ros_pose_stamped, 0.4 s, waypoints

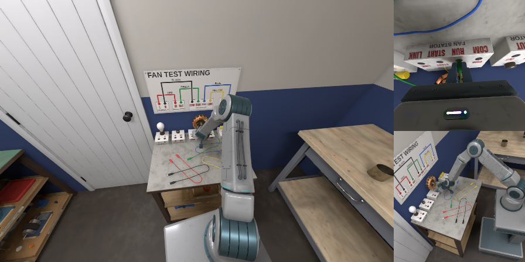R 718 -89 65, 69 -11 -71, 15 99 0, 12. Base. Head -16 42. Camera 4 127 770, 72 -20 -67, -27 -96 0
pose: {position: {x: 0.7178, y: -0.0887, z: 0.0645}, orientation: {x: 0.071, y: 0.923, z: -0.030, w: 0.377}}
gripper: {position: 0.0116}
base: {forward: 0.0000, left: 0.0000, turn_left: 0.000}
head: {pan: -0.273, tilt: 0.733}

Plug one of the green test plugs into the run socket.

pose: {position: {x: 0.7171, y: -0.0884, z: 0.0645}, orientation: {x: 0.071, y: 0.926, z: -0.029, w: 0.369}}
gripper: {position: 0.0276}
base: {forward: 0.0001, left: 0.0000, turn_left: 0.000}
head: {pan: -0.274, tilt: 0.730}
